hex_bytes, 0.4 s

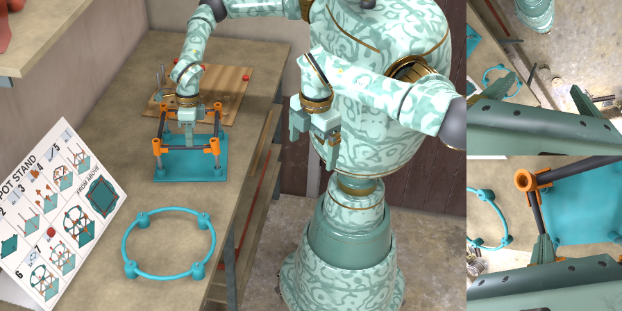R -164 1092 1308, -3 98 -21, 3 21 98, 0. L 142 848 979, 0 100 0, 57 0 -82, 110. Base. Camera 1228, -2 66 75, 100 4 0

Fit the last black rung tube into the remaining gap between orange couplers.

8FEA656B67A982E7C0B0D800800800800800800000800800800
